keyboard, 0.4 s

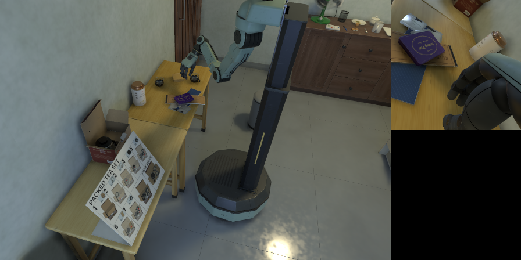R -18 1064 1723, -12 99 9, -70 -2 -71, 26, tips 20 34 148, 31 78 150, 8 79 150, -13 48 80. Base. Camera 1881, 3 68 73, 100 -4 0

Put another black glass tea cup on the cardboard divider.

> d59 r5 w71 k1 e3 j2 x1
